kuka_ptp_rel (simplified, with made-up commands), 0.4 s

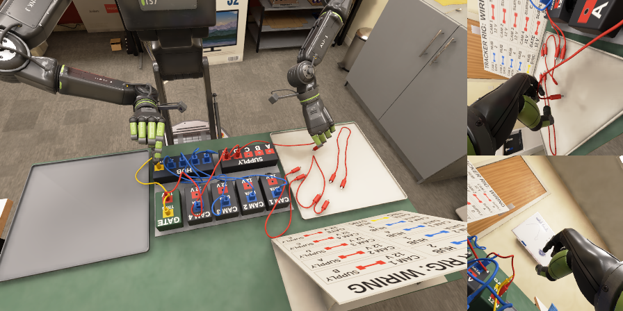R joints 71 30 -118 110 -44 -92 100, 532 -75 188, 91 -7 -40, 41 29 87, 19, tips 15 23 124, 15 70 125, 6 44 75, -10 40 66, -22 39 59. L joints 63 73 -97 111 14 -57 52, 458 429 61, 9 53 -84, -99 17 0, 14, tips 17 -27 107, 18 -67 108, 6 -44 74, -10 -40 66, -21 -39 59. Torso joints 430. Base. Camera 848 23 625, -54 16 -82, 21 98 5

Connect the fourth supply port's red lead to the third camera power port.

R: PTP_REL {A1 0.00, A2 0.04, A3 0.00, A4 -0.03, A5 0.00, A6 0.05, A7 0.06}
R: GRIP(18.9)
L: PTP_REL {A1 2.87, A2 6.07, A3 1.68, A4 -3.90, A5 17.13, A6 14.70, A7 -9.12}
L: GRIP(14.1)
